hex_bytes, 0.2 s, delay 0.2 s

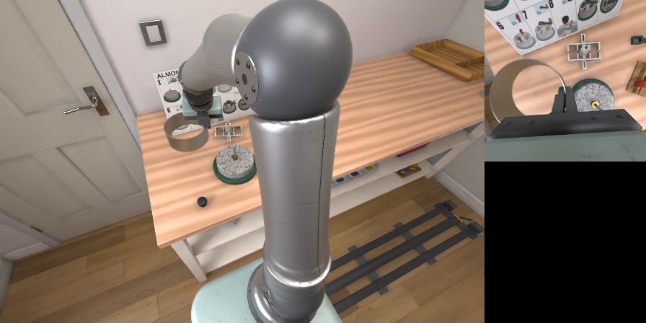R -118 468 545, -3 94 34, 99 0 11, 2. Camera 628, 0 77 64, 100 0 0

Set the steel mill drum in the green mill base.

757A04771800800800FFF
